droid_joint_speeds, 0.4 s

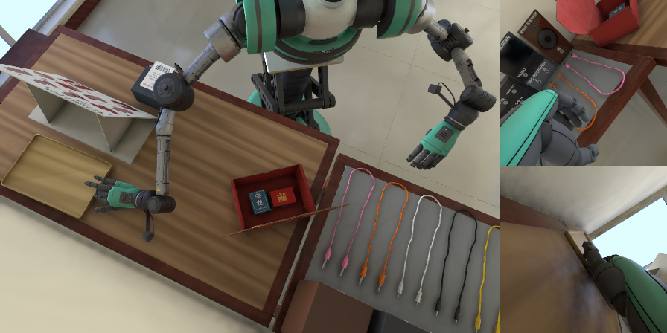R joints 51 60 -47 56 11 -99 91, 405 -715 -13, -42 -34 -84, -18 -88 44, 0, tips 57 103 74, 21 112 122, 5 103 126, -17 144 97, -40 123 85. L joints 25 59 -5 120 80 -73 -24, 480 240 109, 12 -2 -99, -58 81 -9, 35, tips 15 -22 124, 21 -72 125, 4 -72 125, -12 -72 121, -27 -74 109. Torso joints 184. Base. Camera 720 -365 975, -32 9 -94, 19 98 3

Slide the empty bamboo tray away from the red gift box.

[-0.07, 0.09, 0.03, -0.05, 0.05, 0.13, -0.02, 1.00, 0.000, 0.000, 0.000, 0.000, 0.000, 0.000, 0.000, 0.005, -0.002, 0.000, 0.000, 0.000, 0.000, 0.000, 0.000, 0.00, 0.00, 0.00, 0.01, 0.00, 0.00, 0.01, 0.64, 0.000, 0.000, 0.000, 0.000, 0.000, 0.000, 0.000, 0.000, 0.000, 0.000, 0.000, 0.000, 0.000, 0.000, 0.000, 0.000, 0.000, 0.000, 0.000]
